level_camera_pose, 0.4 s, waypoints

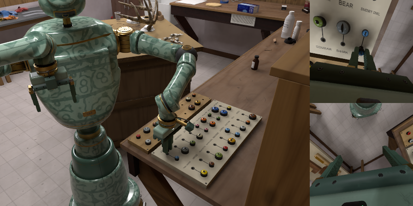R -355 462 733, 0 100 0, 89 0 45, 110. L 30 667 713, 0 100 0, -64 0 -77, 15. Base. Camera 699, -1 54 84, 100 3 0
R411616433500600500589500545110 L508667428500600500436500423015 B500500500

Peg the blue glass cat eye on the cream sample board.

L508669428500600500435500424000
